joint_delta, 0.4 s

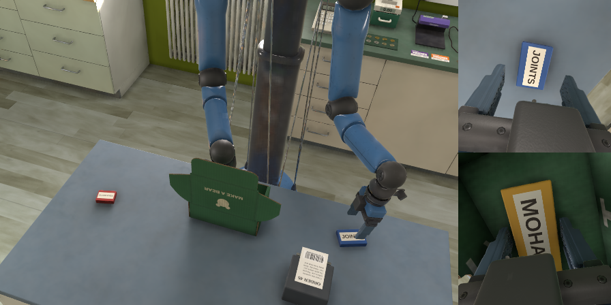R joints -25 7 82 8 -84 -55, 450 -10 20, 3 17 -99, 98 -18 0, 67. L joints 30 9 92 10 -103 -97, 451 390 89, 6 -16 -99, -93 -36 0, 77. Torso joints 770. Base. Camera 1298 213 1133, -68 -19 -71, -31 95 4

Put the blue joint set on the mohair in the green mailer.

R500498628500375517500 L449495508404510531500 B500500500
